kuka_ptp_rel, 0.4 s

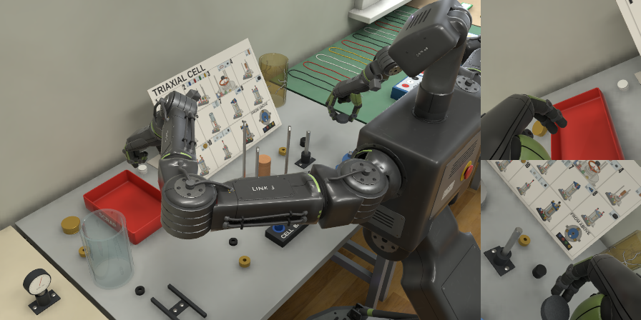R joints 104 86 -106 142 66 -60 43, 354 -256 121, -1 -1 -100, 94 34 -1, 32, tips 15 23 124, 24 69 125, 6 70 125, -10 42 56, -22 42 51. L joints 102 60 -98 104 64 -75 66, 542 316 169, -1 -1 -100, -95 -32 1, 60, tips 15 -9 124, 24 -84 125, 6 -84 125, -10 -40 66, -21 -39 60. Torso joints 363. Base. Camera -288 909 965, 53 -59 -62, -74 -67 1

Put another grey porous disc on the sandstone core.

R: PTP_REL {A1 6.50, A2 -23.16, A3 1.51, A4 -0.25, A5 0.10, A6 -10.20, A7 26.16}
R: GRIP(17.0)
R: SET_little({little_x -0.4, little_y 0.3, little_z -1.2})
L: PTP_REL {A1 -5.41, A2 -1.73, A3 -1.41, A4 -17.62, A5 0.07, A6 9.88, A7 -7.84}
L: GRIP(60.1)
